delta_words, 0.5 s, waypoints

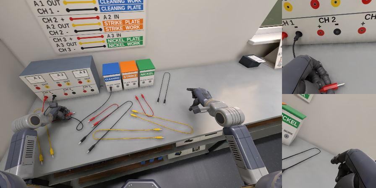R 276 475 423, -15 87 47, 0 -48 88, 72, tips 15 -12 123, 16 105 124, 6 44 74, -10 40 66, -21 39 60. L -436 586 389, 40 87 28, 57 0 -82, 1, tips 18 -33 107, 19 -56 108, 7 -43 74, -10 -40 66, -21 -39 60. Base. Head 0 46. Camera 583, 0 72 70, 100 0 0

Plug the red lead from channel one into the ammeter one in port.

R right 0 close 1t500500500i500500500m500500501r500500501l500500500 L down 2 tipaway 0 close 1t500493496i501507496m500500493r500500494l501499494 B500500500 E500500
